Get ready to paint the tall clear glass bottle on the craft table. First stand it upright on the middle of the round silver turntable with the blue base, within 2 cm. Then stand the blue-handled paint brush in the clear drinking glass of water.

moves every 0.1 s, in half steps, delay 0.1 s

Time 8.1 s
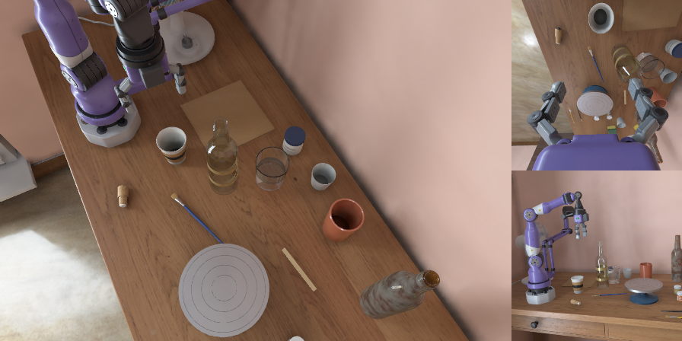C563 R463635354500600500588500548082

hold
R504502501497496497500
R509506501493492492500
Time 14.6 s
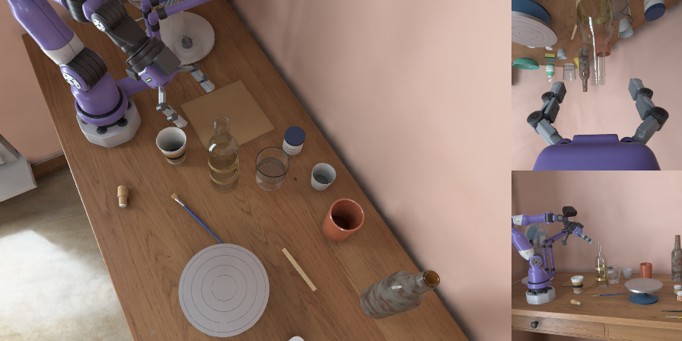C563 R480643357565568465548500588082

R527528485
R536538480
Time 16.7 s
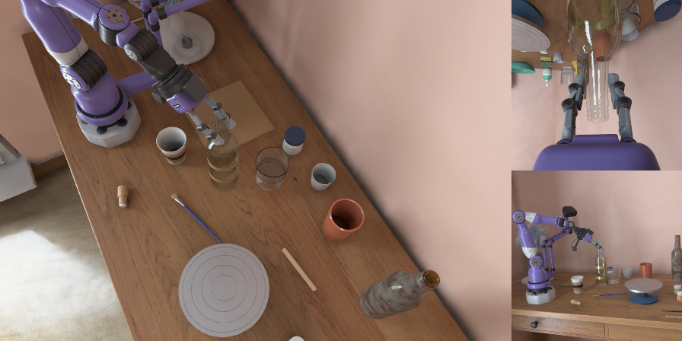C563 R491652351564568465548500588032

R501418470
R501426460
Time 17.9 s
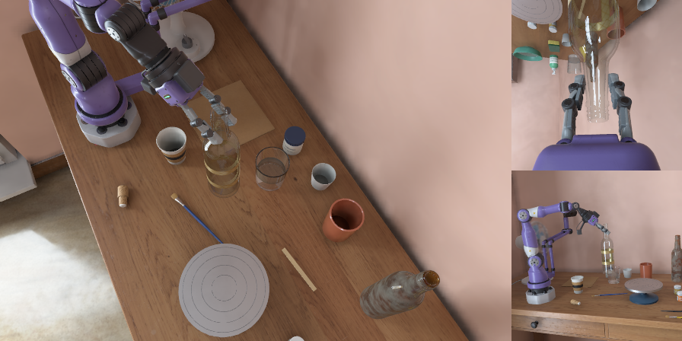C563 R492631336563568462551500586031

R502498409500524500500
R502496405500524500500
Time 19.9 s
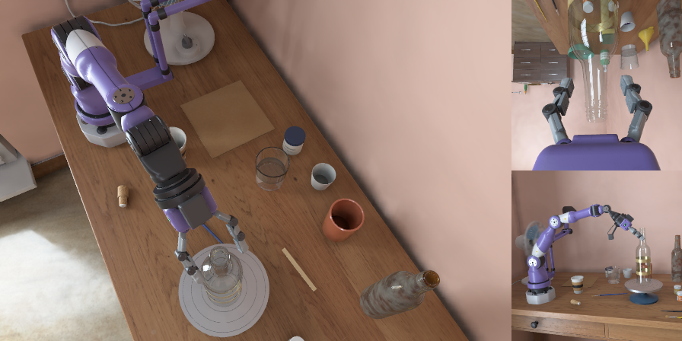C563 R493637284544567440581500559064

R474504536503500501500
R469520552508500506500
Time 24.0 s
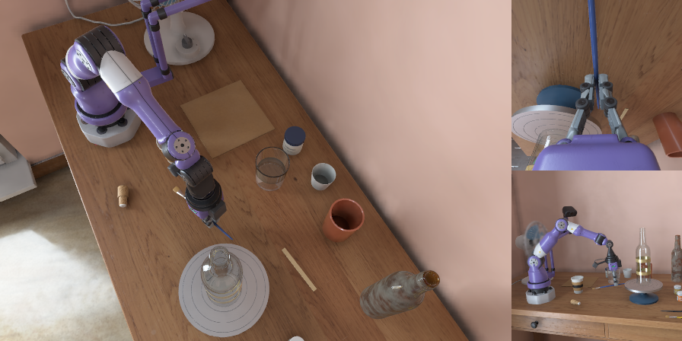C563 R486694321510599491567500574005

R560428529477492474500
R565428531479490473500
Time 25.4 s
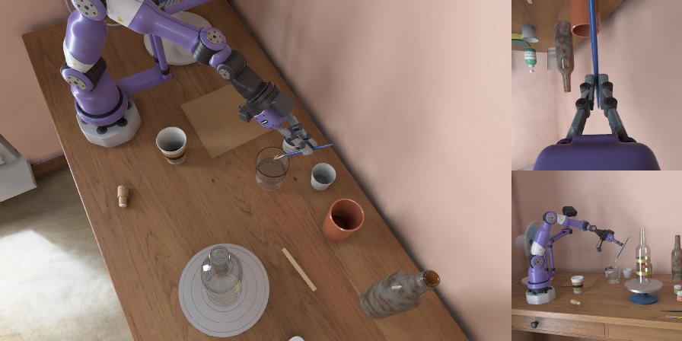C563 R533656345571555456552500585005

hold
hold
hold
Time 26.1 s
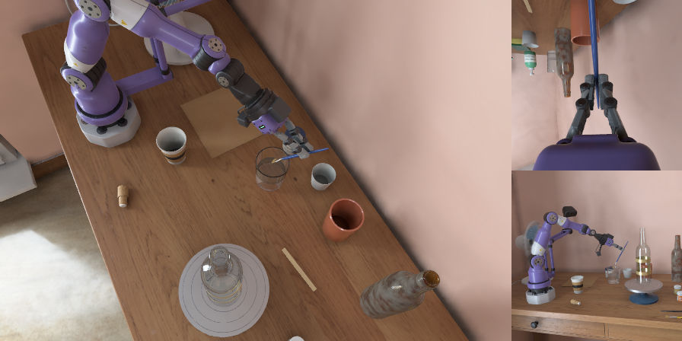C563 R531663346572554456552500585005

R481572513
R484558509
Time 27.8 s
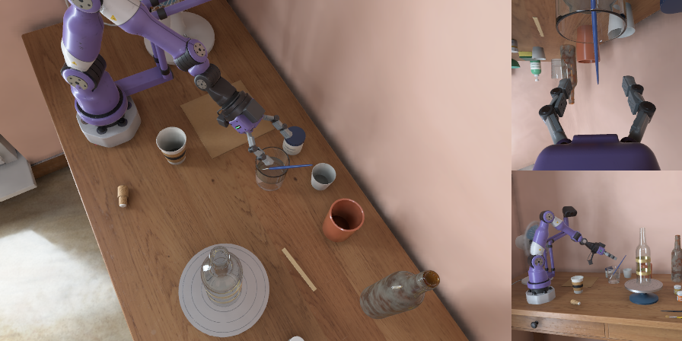C563 R519671354572554456552500585068

R472450518
R481466513
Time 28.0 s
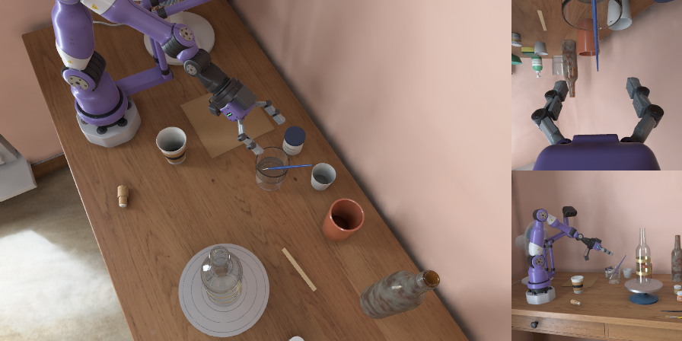C563 R516666356572554456552500585077

R491482505
hold
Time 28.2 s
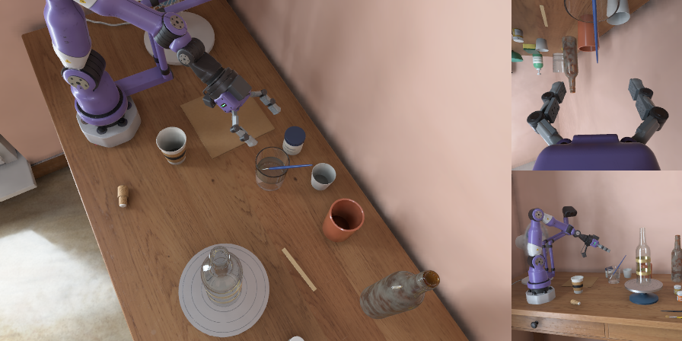C563 R513660358572554456552500585082

hold
hold
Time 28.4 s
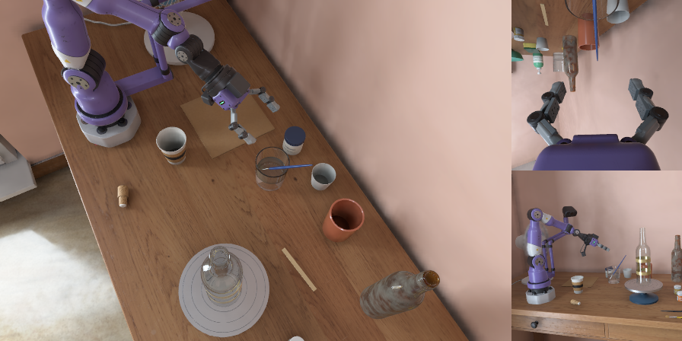C563 R513659358572554456552500585082

hold
hold
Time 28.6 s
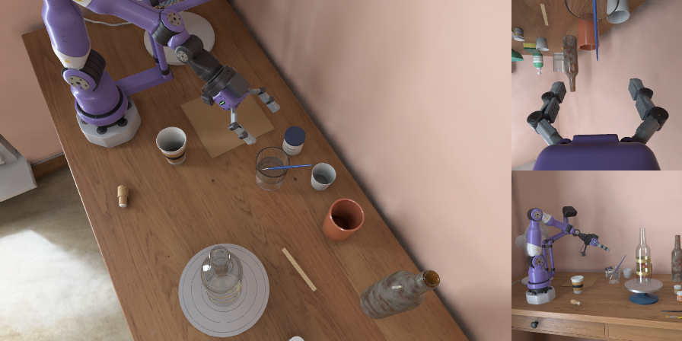C563 R513659358572554456552500585082

hold
hold
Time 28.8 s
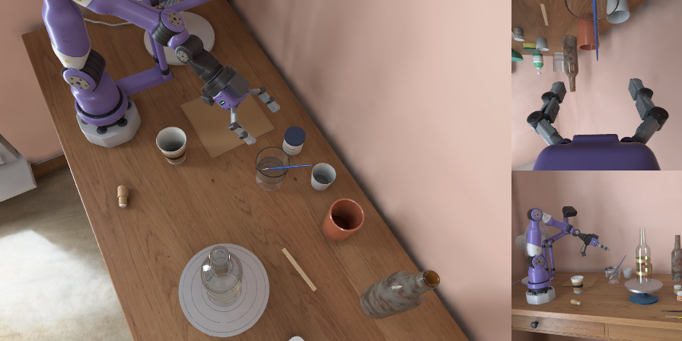C563 R513659358572554456552500585082

hold
hold
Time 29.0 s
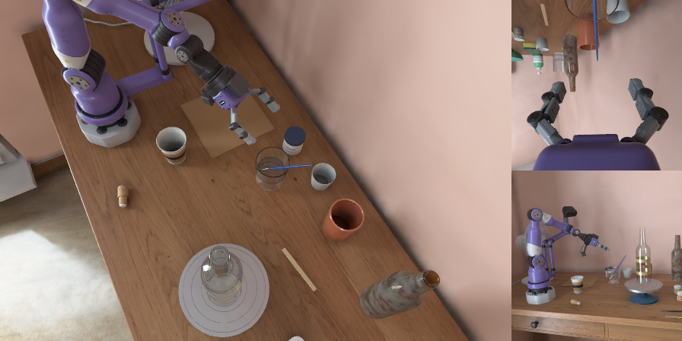C563 R513659358572554456552500585082

done
